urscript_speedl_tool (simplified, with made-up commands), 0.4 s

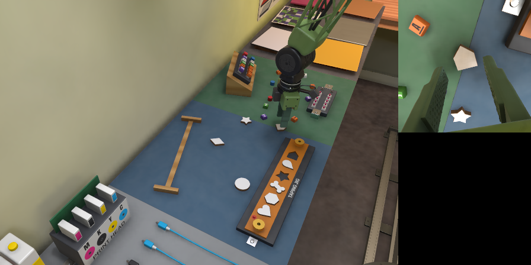R 277 718 859, 0 100 0, 1 0 -100, 46. Base. Camera 753, 0 67 74, 100 1 0

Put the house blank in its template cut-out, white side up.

speedl(in_tool([0.001, 0.001, 0.071, 0.00, 0.00, -0.06]), a=5)
rq_move(149)
set_base([0.000, -0.001, 0.000])
